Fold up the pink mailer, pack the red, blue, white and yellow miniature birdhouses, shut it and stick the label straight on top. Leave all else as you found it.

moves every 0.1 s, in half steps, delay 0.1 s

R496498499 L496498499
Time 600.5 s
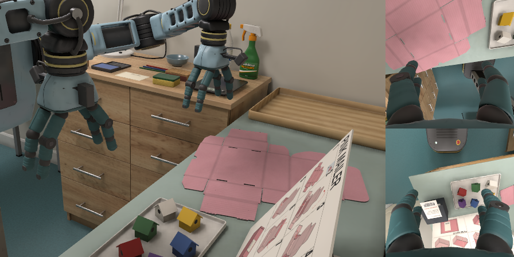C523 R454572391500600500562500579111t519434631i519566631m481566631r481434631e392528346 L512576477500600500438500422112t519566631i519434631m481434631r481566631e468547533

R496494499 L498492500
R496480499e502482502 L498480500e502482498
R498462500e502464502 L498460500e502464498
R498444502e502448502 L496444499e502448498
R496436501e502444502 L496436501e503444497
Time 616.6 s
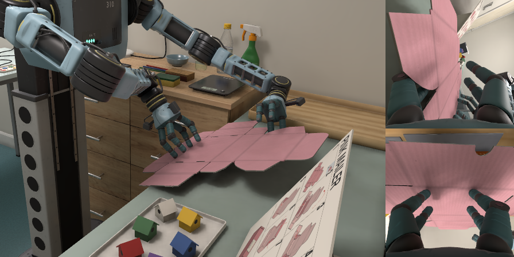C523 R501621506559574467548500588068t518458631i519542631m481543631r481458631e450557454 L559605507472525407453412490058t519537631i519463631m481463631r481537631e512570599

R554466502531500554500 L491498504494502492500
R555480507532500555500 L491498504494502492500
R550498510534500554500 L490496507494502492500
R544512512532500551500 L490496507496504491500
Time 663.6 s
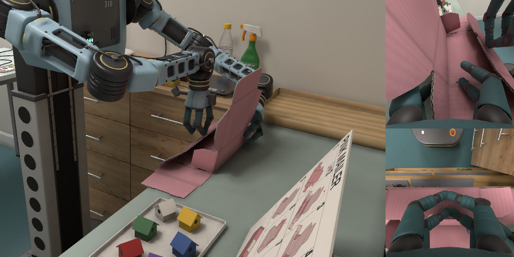C523 R509617521504600497548500588000t519492626i519501622m481505624r481495624e454562468 L541619522461549422416515552038t519527631i519473631m481473631r481526631e507573612

R506508487t500502499i500497499m500494497r500506497 Lr500513502
Rt500495502i500506503m500503502r500497502
R503508486t500491504i500513506m500511505r500489505 Li500507500
Rr500489505
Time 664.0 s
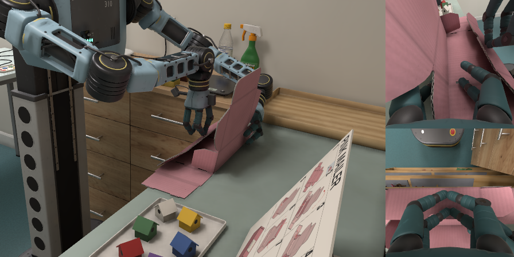C523 R509617521505600497548500588000t519489628i519504624m481506625r481494625e454562467 L541619522461549422416515552038t519527631i519473631m481473631r481526631e507573612

R503508486t500505499i500495498m500497499r500502499 Lr500514502
Rt500521489i500473483m500479486r500520486
Rt500529481i500462469m500468473r500531473
Rt500520486i500472477m500471477r500527477 Li500506499
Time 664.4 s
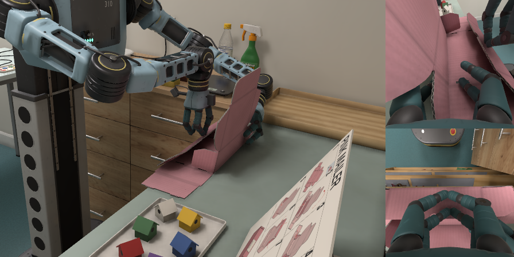C523 R509617520505600497548500588000t519492627i519502624m481506624r481495624e454562466 L541619522461548422416515551037t519527631i519474632m481473631r481526631e507573612

Rt500514492i500481486m500479486r500520486 Lr500514502
Rt500508496i500489493m500487493r500512493
Rt500502500i500497499m500495499r500503499 Li500506498
Rt500496502i500506503m500504503r500495503
Rt500491504i500513506m500511506r500488506 Li500505498
hold
Rt500505497i500493496m500496498r500504498 Lr500515502
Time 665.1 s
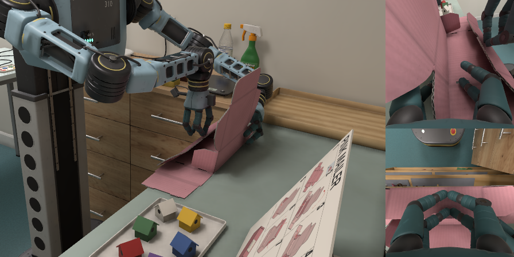C523 R509617520505600497548500588006t519486630i519508627m481507625r481493625e454562466 L541619522461549422416515552037t519527631i519474631m481473631r481526631e507573612

Rt500522488i500472481m500480486r500519486
R503510493t500529481i500462469m500471474r500528474
Rt500520487i500473478m500474478r500526478
R502508492t500514492i500481487m500481487r500518487 Li500505499
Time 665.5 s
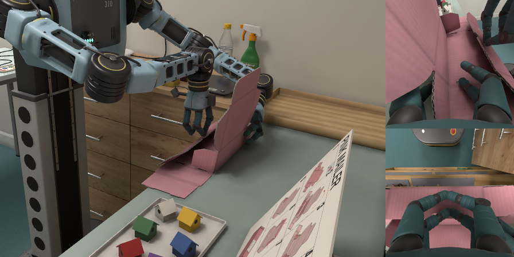C523 R509617520505600497548500588000t519492626i519501623m481505623r481495623e454563466 L541619522461549422416515552037t519527631i519474631m481473631r481526631e507573612

R501508490t500508496i500489493m500488494r500511494
Rt500502499i500497498m500496499r500504499
R499508488t500496502i500506503m500503504r500496504
Rt500491504i500514506m500511507r500488507
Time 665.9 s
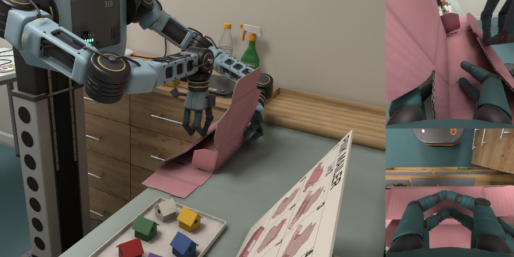C523 R509617519505600497548500588000t519491627i519501623m481506623r481495623e453563465 L541619522461549422416515552037t519527631i519474631m481473631r481526631e507573612

R499508488
R498510489t500503499i500497499m500499500r500501500
Rt500520490i500474484m500480488r500519488 Lr500516502
R499512491t500530481i500461469m500467474r500532474
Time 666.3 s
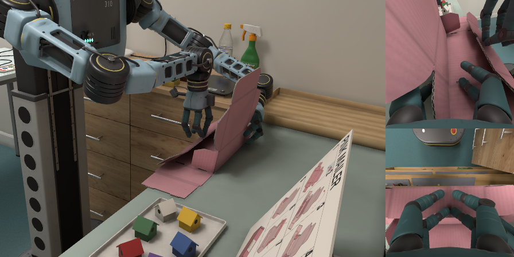C523 R508616518506600497548500588011t519484630i519512628m481509626r481492626e453563464 L541619522461549422416515552037t519527631i519474631m481473631r481526631e507573612

R501510490t500522486i500470476m500470477r500528477 Li500504499
R501508490t500514491i500480485m500478485r500520485e496496491 Li500504500
R501508490t500509496i500488493m500486492r500513492
R499508488t500503499i500496498m500494498r500504498
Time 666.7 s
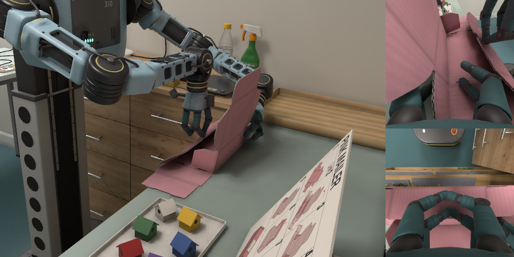C523 R508617518505600497548500588000t519492626i519501623m481506624r481496624e453563464 L541619522461549422416515552037t519527631i519474631m481473631r481526631e507573612

R499508488t500497502i500505502m500503502r500496502
R499508488t500491504i500513506m500510506r500488506
R499508488i500512505
R499510488t500503499i500497499m500498500r500501500
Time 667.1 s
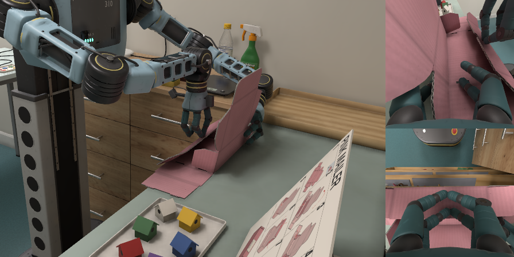C523 R507617517505600497548500588001t519488628i519505625m481508625r481494625e453562463 L541619522461549422416515552038t519527631i519473631m481473631r481526631e507573612

R499510488t500519489i500475484m500479487r500519487
R499512488t500530481i500462469m500466473r500532473 Li500505499
R499508488t500522486i500471476m500470477r500528477
Rt500514492i500480486m500478486r500520486 Lr500517502
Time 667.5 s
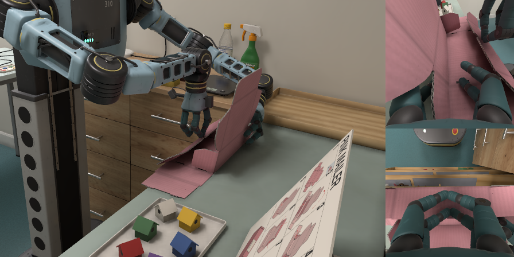C523 R507617516505600497548500588000t519492626i519501623m481506623r481496623e452562462 L541619522461549422416515552038t519527631i519473631m481473631r481526631e507573612

R499506488t500508496i500488493m500485492r500512493
R498508489t500502499i500496498m500494498r500504498
R499508488t500496502i500505502m500502502r500496502
R499508488t500491504i500513506m500510506r500488506
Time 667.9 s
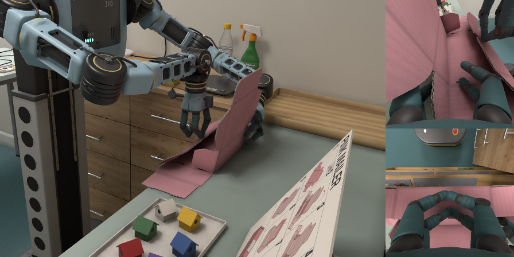C523 R507617516505600497548500588000t519491627i519502623m481506624r481495624e452562461 L541619522461549422416515552038t519527631i519473631m481473631r481526631e507573612

R499508488
R498508489t500503499i500497499m500498500r500501500
R499510491t500520490i500474484m500480487r500519487
R499510491t500530481i500461469m500466473r500532473
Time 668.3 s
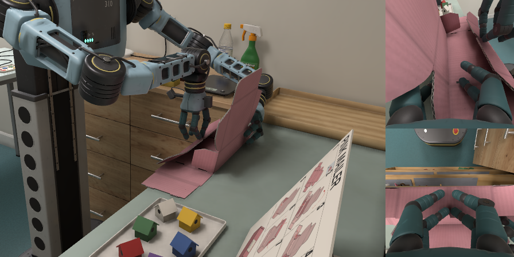C523 R506617515505600497548500588011t519484630i519511628m481509626r481492626e451562460 L541619522461549422416515552038t519527631i519473631m481473631r481526631e507573612

R501508490t500522485i500470475m500470476r500528476
R501506490t500515491i500480485m500478485r500520485
R499506488t500509495i500488492m500486492r500513492
Rt500503499i500496498m500494498r500505498
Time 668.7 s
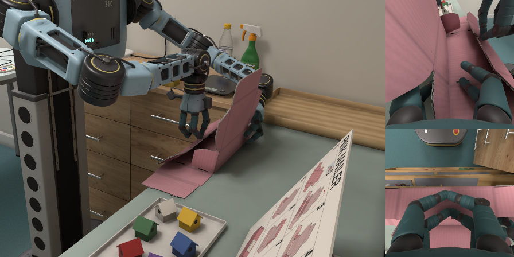C523 R506617514505600497548500588000t519492626i519501623m481505623r481496623e451562460 L541619522461549422416515552037t519527631i519473631m481473631r481527631e507573612

R498506489t500496502i500505503m500503503r500496503
R477498494492502488500t500491504i500513506m500510506r500488506 Li500505498
R445488501484502472500i500512505
R437486503484500470500t500503499i500497498m500496499r500503499
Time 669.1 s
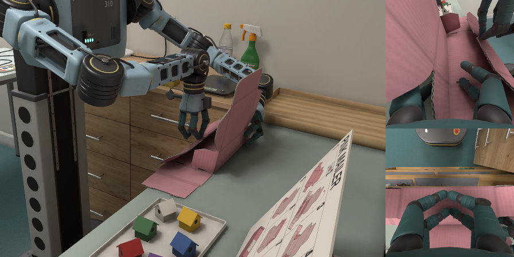C523 R504616513508600495548500588006t519486629i519508627m481510626r481491627e449563457 L541619521461549422416515552037t519527631i519474631m481473631r481527631e507573612

R455490504488500479500t500520489i500474483m500475484r500525484
R479496502t500530481i500462469m500461469r500539469
Rt500522486i500471476m500469475r500530475 Li500505499
R498500501500500500500t500514492i500480486m500478484r500522484
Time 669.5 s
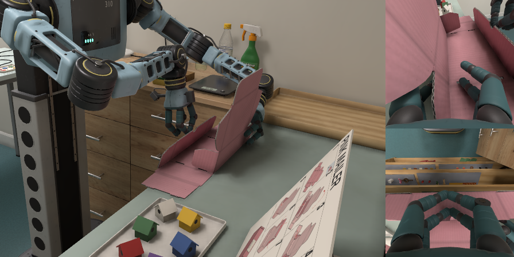C523 R498615514520597489548500588000t519492626i519501623m481505624r481495624e448563454 L541619521461549422416515552037t519527631i519474630m481473631r481527631e507572612

Rt500509496i500488493m500485491r500515491
Rt500502499i500496498m500494497r500506497 Li500505500r500516503
Rt500496502i500505503m500502502r500498502
Rt500491504i500513506m500511505r500489505
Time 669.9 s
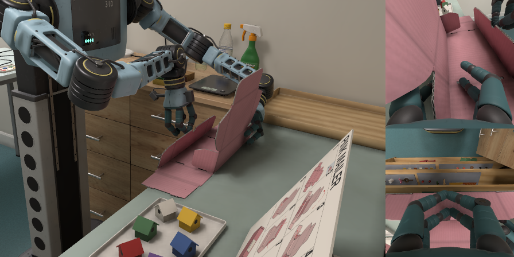C523 R497615514520597489548500588000t519491627i519502623m481505625r481494625e448563454 L541619521460549422416515552037t519527631i519474631m481473631r481527631e507572612

Ri500512505r500490504 Lr500516502
R502502499t500503499i500497499m500496499r500504498 Li500505499
R496502498t500513494i500483491m500483491r500518491
R469502489496500493500t500510496i500488495m500488495r500513495
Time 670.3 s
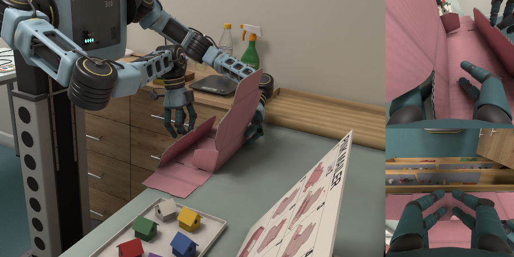C523 R497615514520597489548500588006t519487629i519509627m481510628r481490627e447563454 L541619522460549422416515552037t519527631i519473631m481473631r481527632e507572612

R438502479492500484500t500496501i500506502m500506502r500494502 Lr500516501
R420504467496498479500t500487504i500518506m500517505r500483505
R419506458504496481500t500487504i500519506m500517505r500483505
R432510449517494486500t500492502i500513504r500488503 Lr500515501
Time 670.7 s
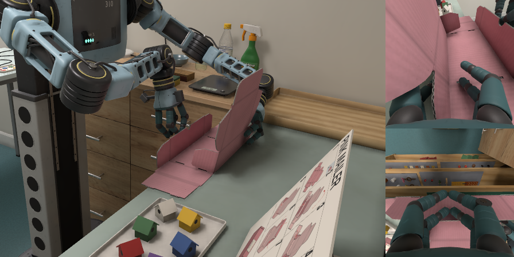C523 R490615511527595486548499588006t519486629i519509627m481511628r481489628e443564449 L541619522460549422416514552037t519527631i519473631m481473631r481527632e507572612

R446514440529492490500m500505502e388490404
R455514436536490493500m500501500r500499500
R458514434539490493500t500501500i500500501m500499500r500501500
R460514433539488493500i500499500
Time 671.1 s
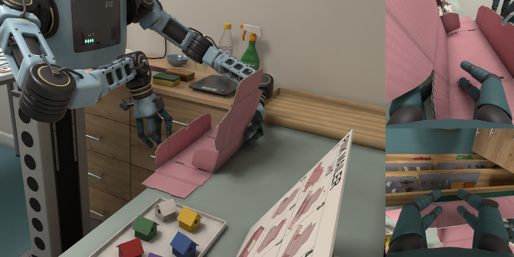C523 R480617502535594500543484589026t519479631i519521631m481522631r481478631e427563434 L541619521460549422416515552037t519527631i519474631m481473631r481527631e507573612

R460516433540488492500i500499500m500499500 Li500504499
R461516435540488492500m500499500
R463514438538490492500m500499500r500501500
R476508453527494494500
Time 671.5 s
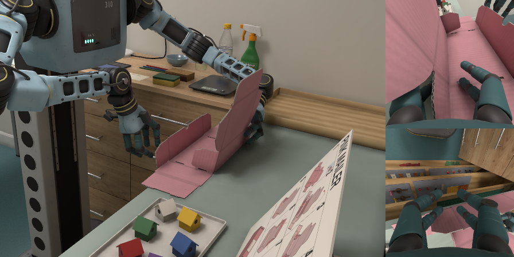C523 R473619492538589524536462585025t519480631i519521631m481521631r481479631e401557424 L541619521461549422416515552037t519527631i519473631m481473631r481527631e507573613

R488504474t500501500i500499500m500499500
hold
hold
R501502502500500500500 Lr500514502
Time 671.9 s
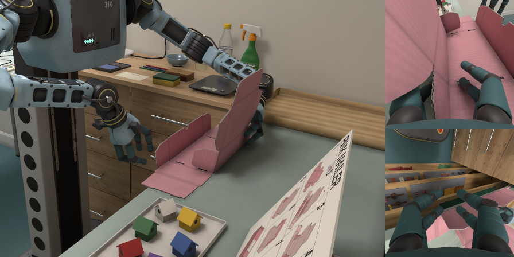C523 R470620486539585535533451581023t519480631i519520631m481520631r481480631e390553422 L541619521461549422416515552037t519527631i519473631m481473631r481527631e507573612

hold
hold
R517500482509496499500t500505500i500495500m500495500r500504500
R534500465519494497500
